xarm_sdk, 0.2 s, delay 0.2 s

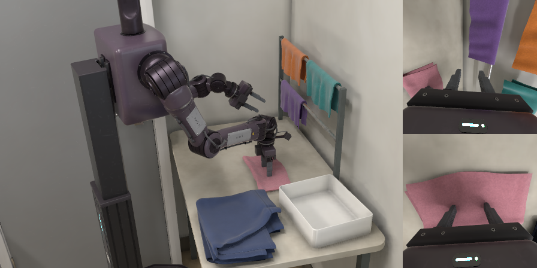R 525 -49 21, 1 0 -100, -26 -96 0, 66. L 594 123 227, 77 -28 -57, 54 -19 82, 42. Base. Camera -344 -1450 1081, 34 81 -47, 91 -42 -7
right.set_servo_cartesian([524.6, -49.2, 21.4, 179.9, -0.6, -15.3])
right.set_gripper_position(509)
left.set_servo_cartesian([594.0, 122.7, 227.3, 124.9, 0.4, 70.6])
left.set_gripper_position(322)
base.move(0.0, 0.0, 0.0)

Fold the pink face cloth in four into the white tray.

right.set_servo_cartesian([524.8, -49.2, 18.6, 179.9, -0.6, -15.3])
left.set_servo_cartesian([594.1, 122.6, 227.3, 125.0, 0.4, 70.6])
base.move(-0.2, 0.1, 0.0)
